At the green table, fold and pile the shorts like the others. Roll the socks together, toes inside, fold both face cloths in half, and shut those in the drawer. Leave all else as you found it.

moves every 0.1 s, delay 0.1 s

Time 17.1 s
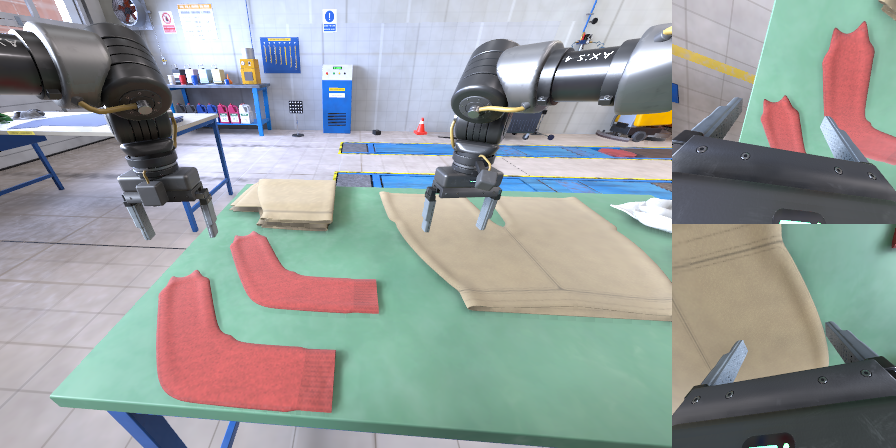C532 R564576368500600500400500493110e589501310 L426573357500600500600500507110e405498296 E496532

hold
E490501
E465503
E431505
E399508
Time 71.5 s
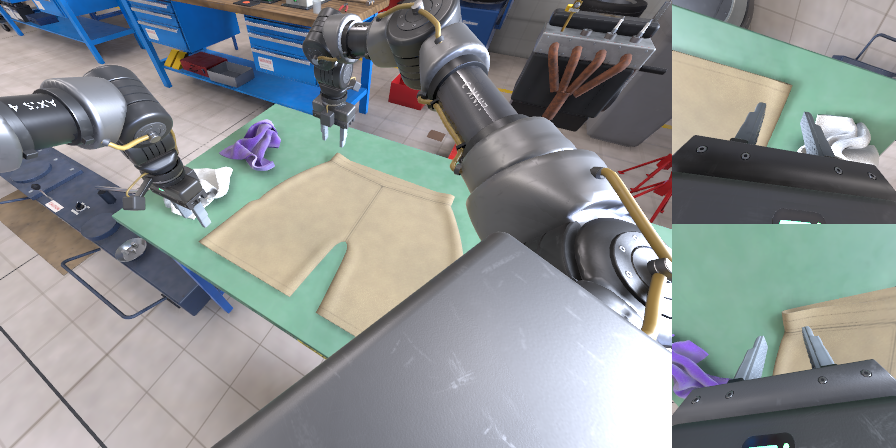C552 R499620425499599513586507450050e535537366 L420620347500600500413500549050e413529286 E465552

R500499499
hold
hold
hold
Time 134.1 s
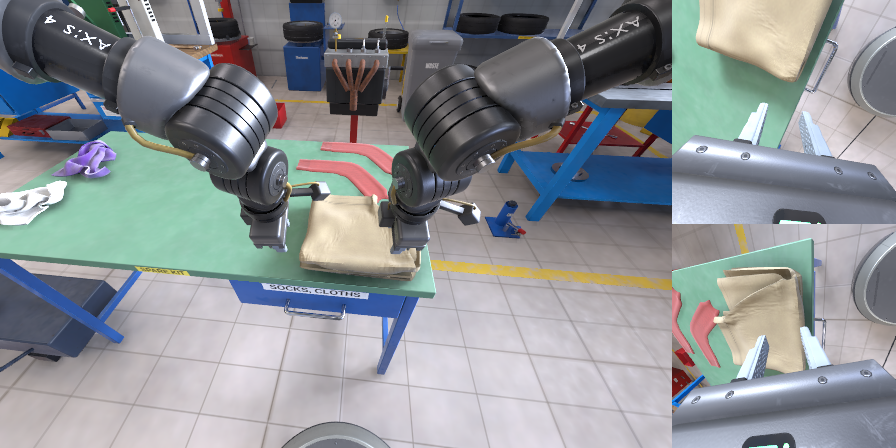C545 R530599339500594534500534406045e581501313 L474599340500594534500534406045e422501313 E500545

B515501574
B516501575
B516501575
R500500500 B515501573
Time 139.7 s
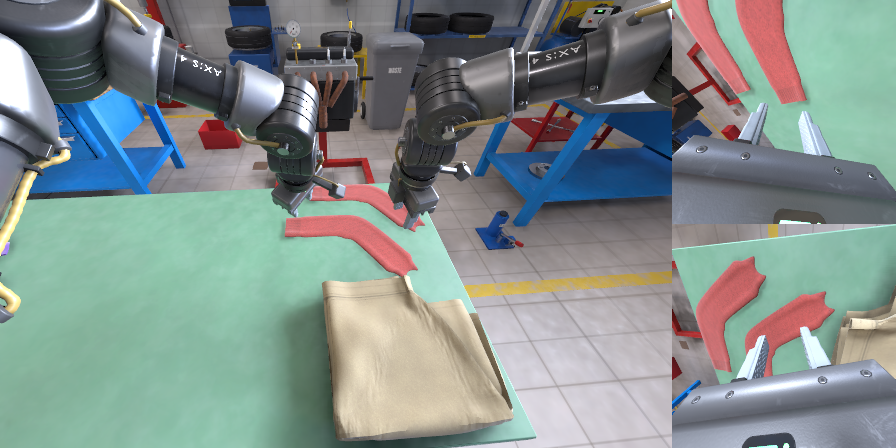C545 R541606364504597523531521407045e585511319 L480605374492589545439531427045e439511321 E500545

R509510523497492497500 L505509532503515509500e512518508
R510514523497492497500e493517509 L507513532503516509500e508527512
R510516523497492496500e494521511 L507516532503516509500e505532513
R509516523497493496500e492521511 L506515532503515508500e505532512
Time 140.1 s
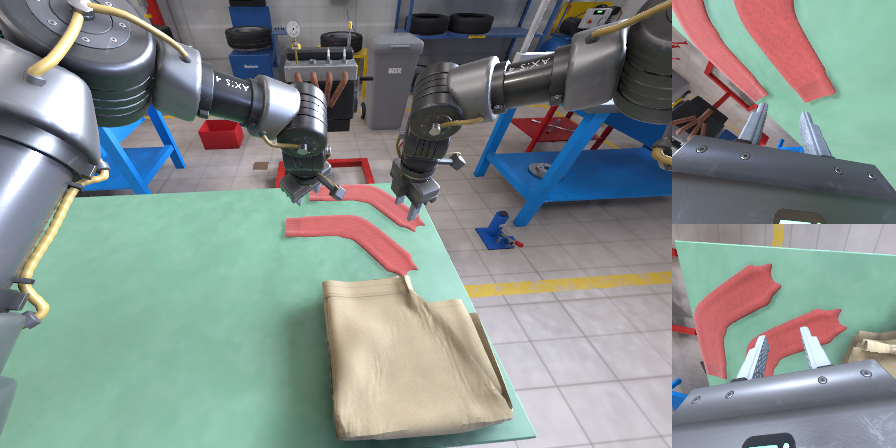C545 R545611373506598519542515411045e582517322 L483610388492587549421524444045e443520325 E500545

R509515523498493497500e490521510 L505515531503515508500e508529511
R509515523498492497500e490523510 L506515531503515509500e509530508
R509515522497492497500e489524510 L507515531503515509500e510531507
R510516523497492497500e485525510 L507515531503515509500e512530506
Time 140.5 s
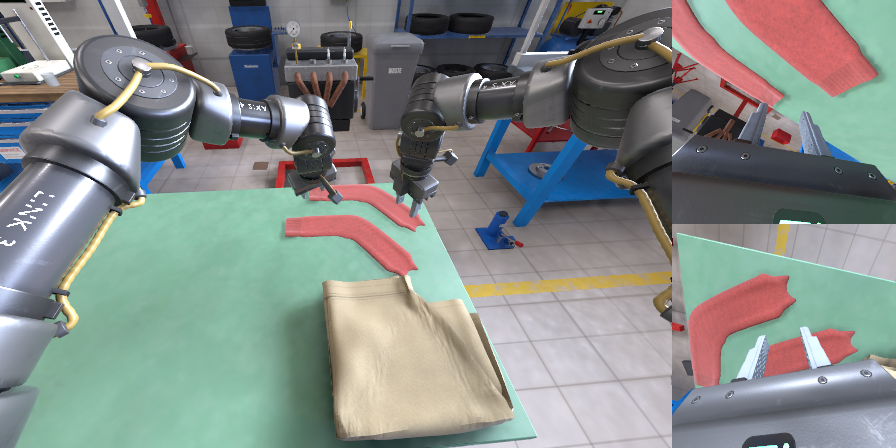C545 R548617383508598515552509415045e578527327 L485616401492584554408515463045e447533329 E500545

R510517523497493496500e482523509 L506515532503516509500e513530503
R509516523498493496500e478525508 L507515531503516508500e514531504
R509515522497492496500e475527507 L507515531503515508500e517533501
R510515521497493497500 L507514529503514508500e520533499
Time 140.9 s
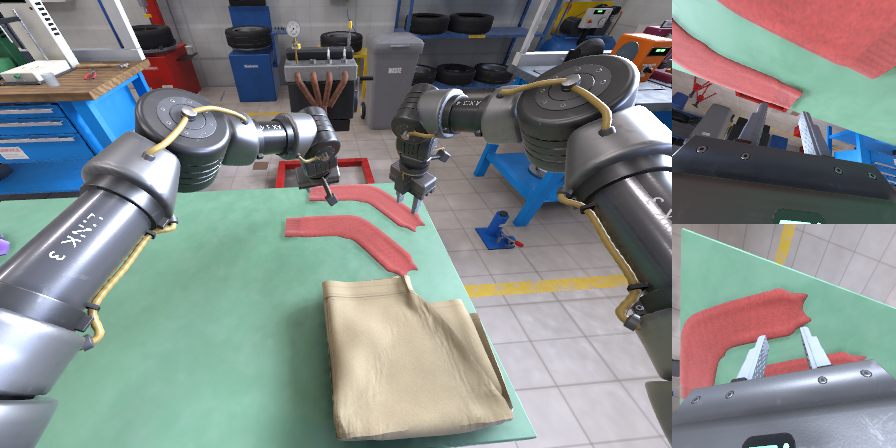C545 R553624392512599512562502421045e569537330 L488623414494581558401504484045e453546330 E500545

R506509514499496498500 L505509519502509505500
L502503507501504502500
R500498500
hold
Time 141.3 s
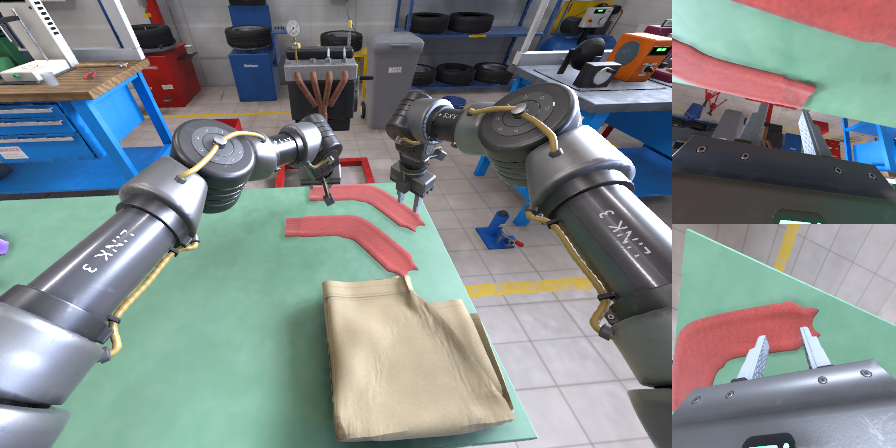C545 R554626396513598511564500424045e564542331 L489625419495580560400500493045e457552329 E500545

hold
hold
L500500501
hold
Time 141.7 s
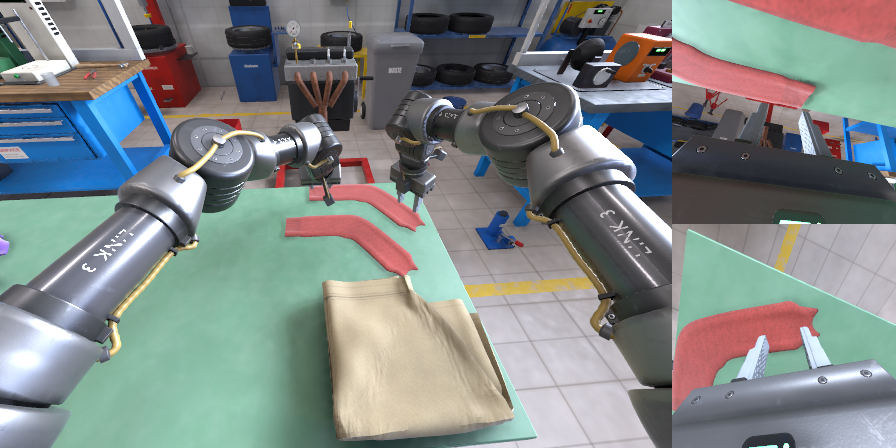C545 R554626396513598511564500423045e564541331 L489625419495580560400500493045e457552329 E500545

hold
hold
hold
R500508500 L500508505
R500515500e500515502 L500516509
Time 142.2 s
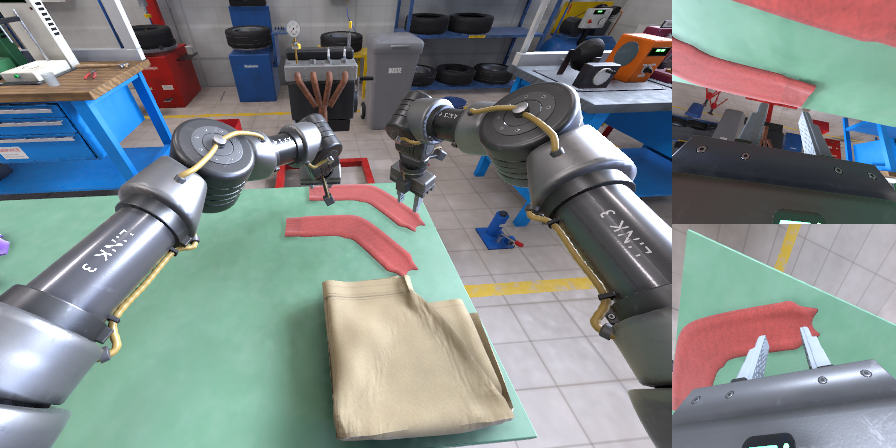C545 R554626396513598511564500423045e564542331 L489625419495580560400500493045e458553329 E500545

R500520500 L500521512
R501520500 L499519512
R500515500 L499515507
R500510500 L500510502
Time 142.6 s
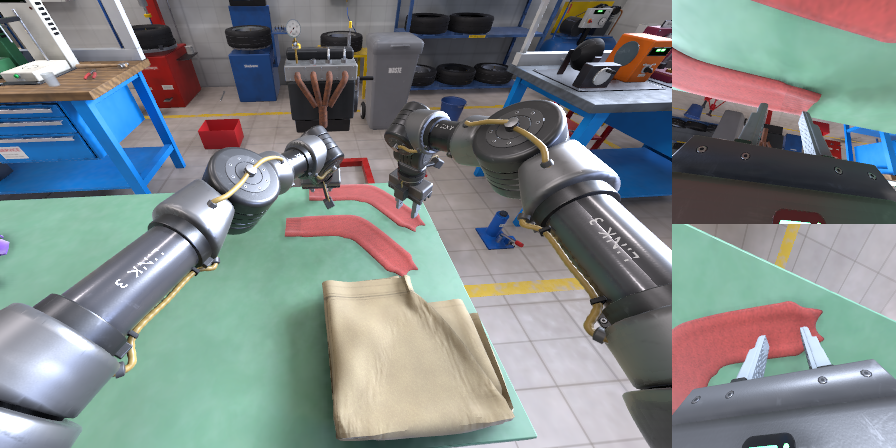C545 R554634396513598511564500423045e564548331 L488633423495580560400500493045e468565325 E500545

R499508499500499500500 L500508500
R500509499 L500508500
R500506500
hold
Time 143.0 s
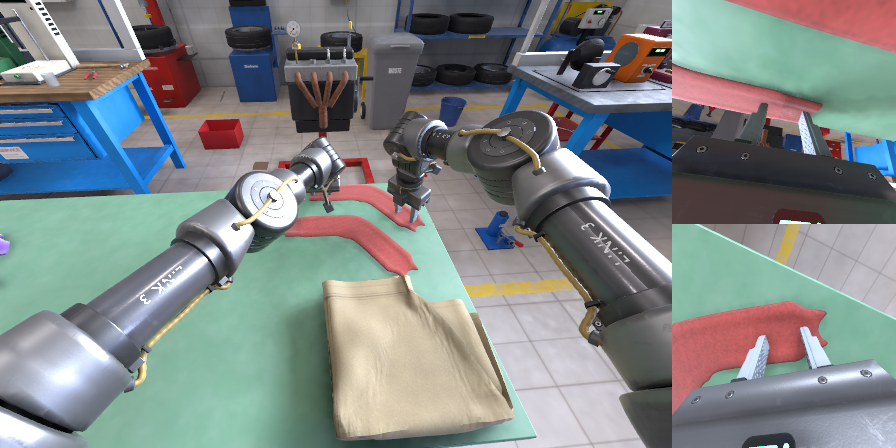C545 R554637396513598511565500424045e564550332 L488636424495580560400500493045e471569324 E500545

hold
hold
hold
hold
hold
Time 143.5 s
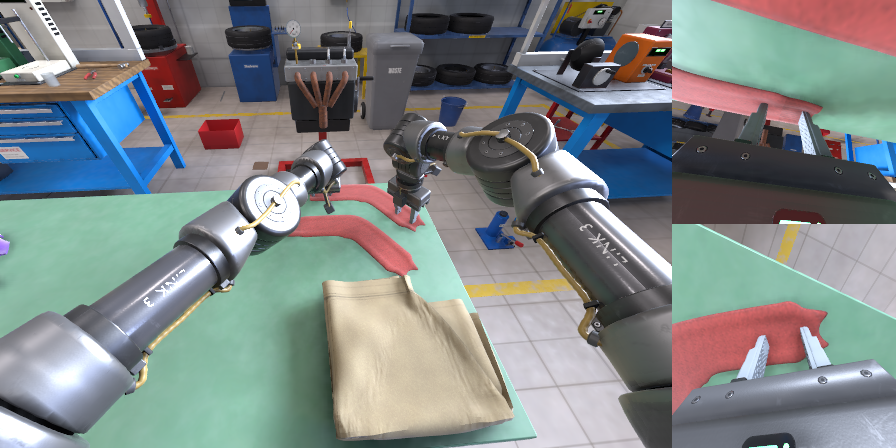C545 R554638396513598511565500424045e563551332 L489637424495580560400500493045e471570324 E500545

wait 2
R500501500 L499501499
R500502500 L499502499
hold
R500502500
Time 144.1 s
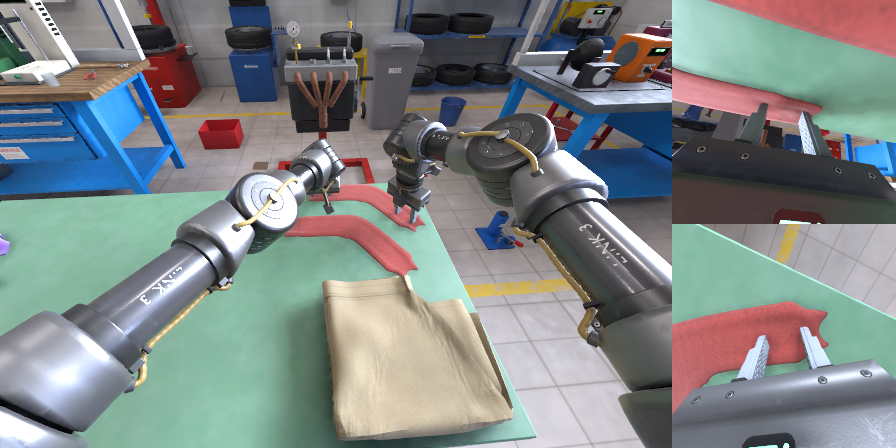C545 R554638396513598511565500424045e563551332 L488637424495580560400500492045e470569325 E500545

hold
hold
R500502500500500500495 L500502500500500500495
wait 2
R500502500500500500497
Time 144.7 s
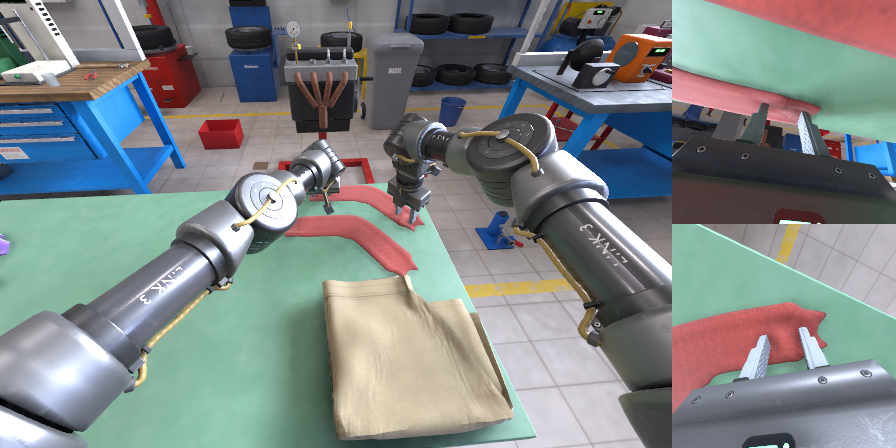C545 R554638396513598512565500424040e564551332 L488637424495579561400500492040e470569325 E500545

hold
hold
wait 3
R500502500499500500503
hold
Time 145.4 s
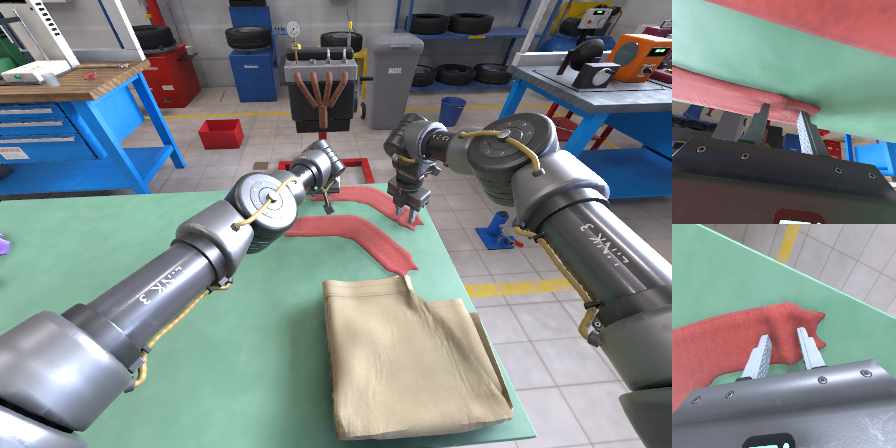C545 R554638396513598512565500424037e563551332 L488637424495579561400500492040e470569325 E500545

hold
R500502500500500500497
hold
hold
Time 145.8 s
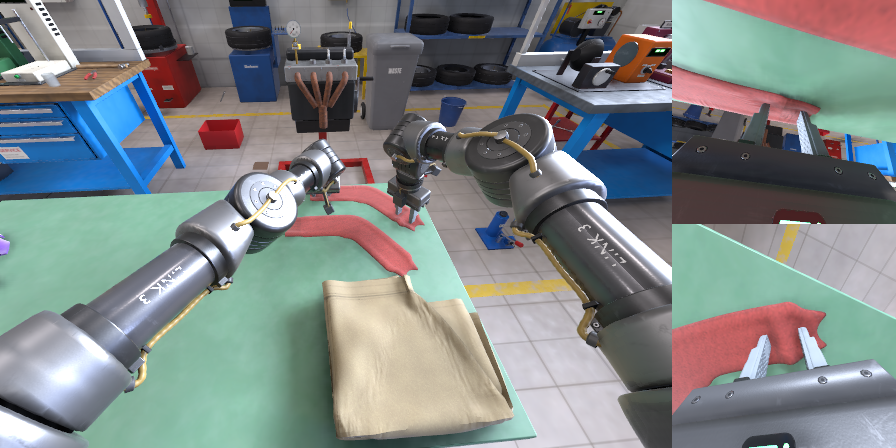C545 R554638396513599511565500424039e563551332 L488637424495579561400500492040e470569325 E500545

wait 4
R500502500500500500503
hold
hold
hold
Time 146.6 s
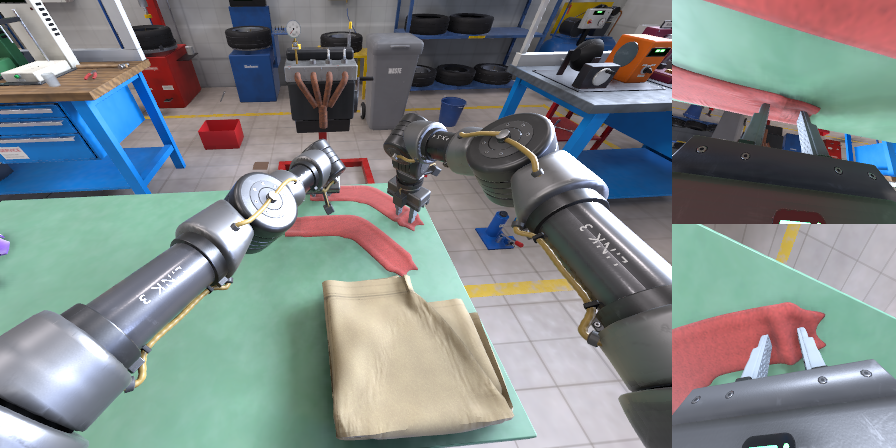C545 R554638396513598511565500424040e564551332 L488637424495579561400500492040e470569325 E500545

R500502501500500500497
hold
hold
hold
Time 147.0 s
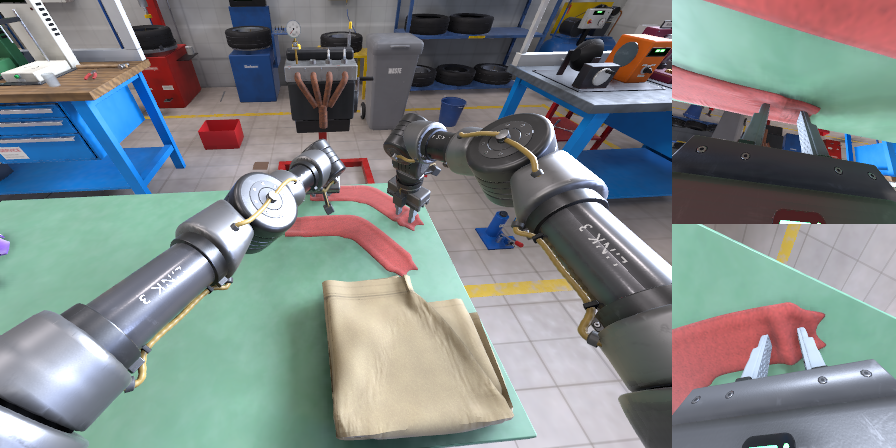C545 R554638396513598511565500424037e563551332 L488637424495579561400500492040e470569325 E500545

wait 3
R500502500500500500503
hold
hold
R501502500500500500497
hold
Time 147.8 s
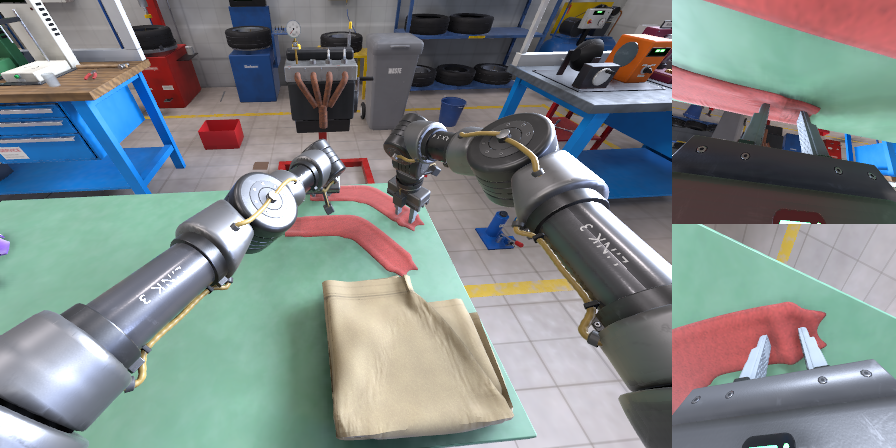C545 R554638396513598512565501424040e564551332 L488637424495579561400500492040e470569325 E500545

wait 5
R500502500500500500503
hold
hold
hold
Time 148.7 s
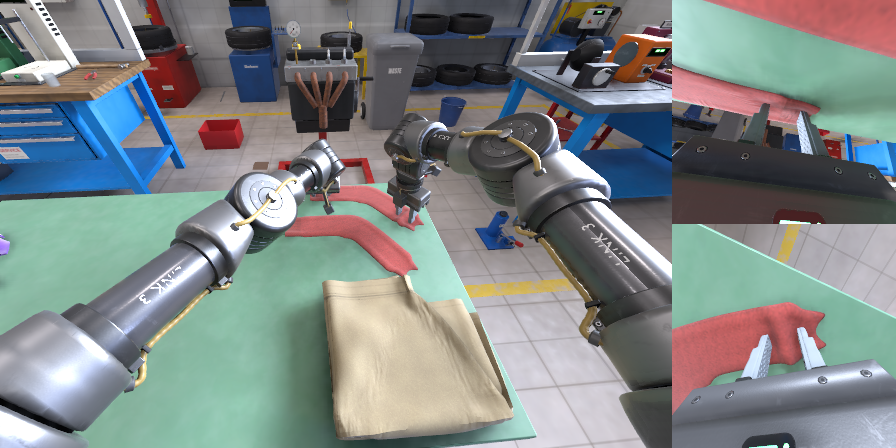C545 R554638396513598512565501424040e564551332 L488637424495579561400500492040e470569325 E500545

R501502501499500500497
hold
hold
R500502500
